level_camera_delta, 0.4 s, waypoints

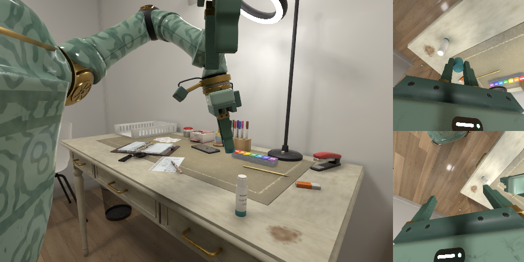R 25 -53 259, 0 100 0, -3 0 100, 110. L 74 106 461, 23 97 1, -5 0 100, 23. Camera 254, 0 17 99, 100 -1 0

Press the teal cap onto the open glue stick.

R500500500500500500500 L512510449499501492487
